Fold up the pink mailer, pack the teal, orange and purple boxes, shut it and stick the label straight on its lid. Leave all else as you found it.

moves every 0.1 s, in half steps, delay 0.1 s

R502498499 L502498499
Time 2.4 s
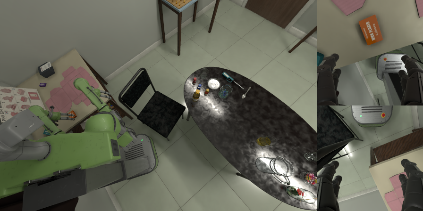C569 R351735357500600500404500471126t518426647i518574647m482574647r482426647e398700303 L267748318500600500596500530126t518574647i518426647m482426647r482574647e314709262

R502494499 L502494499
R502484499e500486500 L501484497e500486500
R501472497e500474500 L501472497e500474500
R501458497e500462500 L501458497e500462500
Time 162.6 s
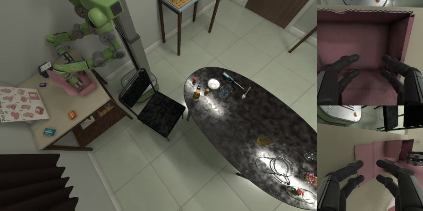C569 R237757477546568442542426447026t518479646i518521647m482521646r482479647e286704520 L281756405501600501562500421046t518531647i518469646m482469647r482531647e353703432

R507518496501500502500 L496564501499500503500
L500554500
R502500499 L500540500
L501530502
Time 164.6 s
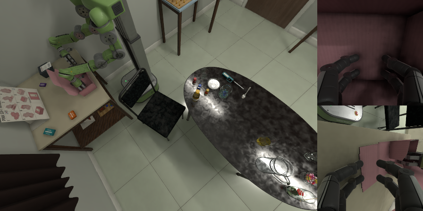C569 R239763476545568443543427447026t518479646i518521647m482521646r482479647e285709520 L279768405499600500562500421046t518531647i518469646m482469647r482531646e351709432

R508510487
R515506480 Lm500496501
R515504482
R510504486r500497501
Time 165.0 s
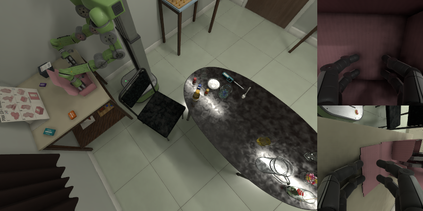C569 R240766474545569443543427447026t518479646i518521647m482521646r482481646e287711519 L279768405499600500562500421045t518531647i518470646m482469647r482531647e351709432

R509502489 Lt500498500i500496502
R509496489502500499500t500502501r500499500 Lr500498501
R510486486508500504500t500503501 Li500495502r500497501
R513478483514502510500t500505500r500501500
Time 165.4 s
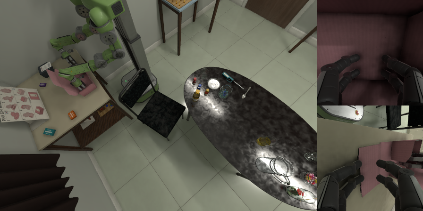C569 R240765474545569443543428446029t518476646i518521647m482521646r482478647e288711519 L279768405499600500562500421045t518531647i518470646m482469647r482532647e352709432

R516470480520502516500t500508499 Li500495502
R519468475525500519500t500511498
R518472473525500519500t501512497 Li500494502
R517480475520502515500t501514497
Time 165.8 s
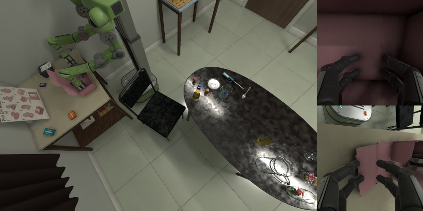C569 R242759471536582455551443436033t518472648i518521647m482521646r482479647e295709516 L279768405499600500562500421044t518531647i518470647m482469647r482532647e352709432

R517484475515502512500t501515496
R518488477514500510500t500515496 Lt500500499
R521490474516500511500t500516496
R523490469520500515500t500515496 Li500493501r500497500
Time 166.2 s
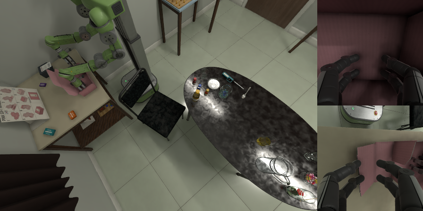C569 R244755469525591467557459429030t519475647i518521647m482521646r482479647e300708514 L279768405499600500562500421044t518530647i518470647m482469647r482532647e352709432

R521494470517502513500t500514496 Lt500501500
R516500478508502506500t500513496
R500504500494502494500t500504498i500506500m500506500r500494500 Li500493502
R478504528479500482500t500498500i500507500r500493500
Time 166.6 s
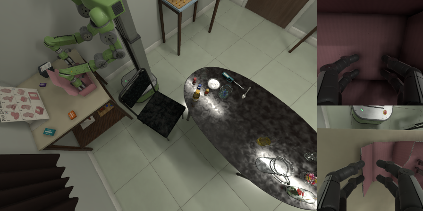C569 R247752466516596479560474425023t519482645i518521647m482521646r482479647e304707511 L279768405499600500562500421045t518531646i518469646m482468647r482531646e352709432

R463518546471500476500t500493501 Lm500498500
R457542548472500478500t500490502 Lt500501501r500498501
R471564533477502480500t500491502
R489566512483502487500t500493502
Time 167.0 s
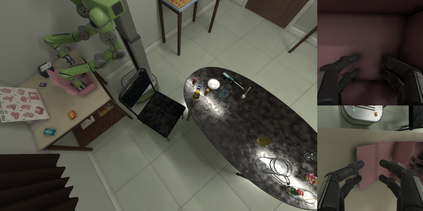C569 R241756472529589464555454431032t519479645i518528647m482527646r482473647e297707515 L279768405499600500562501421046t518531646i518469646m482468647r482531646e352709432

R499548498489500493500 Lm500499501
R503522495 Lr500498501
hold
Lm500500501
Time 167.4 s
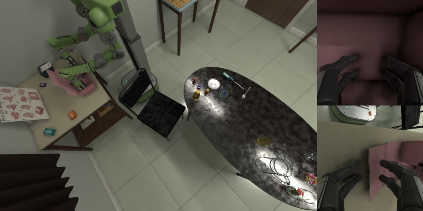C569 R240765474535583456552444435039t519473647i518528647m482527646r482472647e293711517 L279768405499600500562500421045t518531647i518469646m482468647r482531646e352709432

hold
R506502492
R518502477500502500500 Li500493502
R523502473 Lr500498501
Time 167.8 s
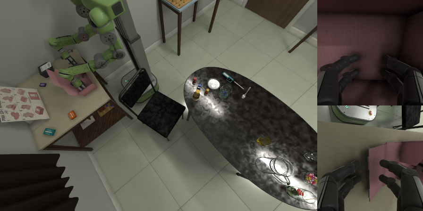C569 R241765473535583456552444435039t519473647i518528647m482527646r482472647e294711517 L279768405499600500562500421045t518531647i518469646m482468647r482531647e352709432

R513502483
R504496492 Lm500501500
R501486496
R504474492 Lt500501500
